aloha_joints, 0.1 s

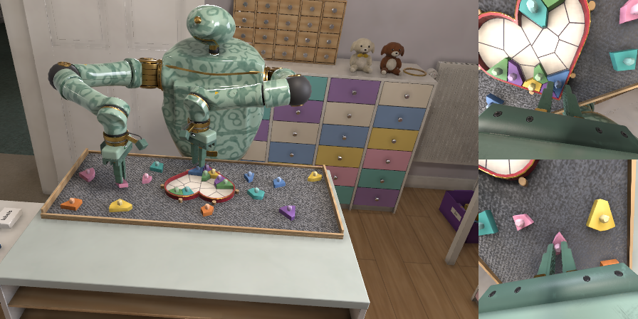R joints 116 47 -103 102 130 -102 1, 523 -238 51, 0 0 -100, 100 -9 0, 13. L joints 119 10 -101 107 132 -93 85, 406 -17 55, 0 0 -100, -61 -80 0, 20. Torso joints 236. Base. Camera 1533 108 734, -86 1 -51, -3 100 6
[2.083, 0.172, -1.765, 1.871, 2.296, -1.618, 1.476, 0.18, 2.018, 0.824, -1.795, 1.776, 2.267, -1.787, 0.009, 0.12, 0.236, 0.000, 0.000, 0.000]

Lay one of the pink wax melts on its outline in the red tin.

[2.106, 0.205, -1.752, 1.885, 2.333, -1.641, 1.448, 0.18, 2.043, 0.801, -1.764, 1.766, 2.326, -1.846, -0.087, 0.08, 0.236, 0.000, 0.000, 0.000]
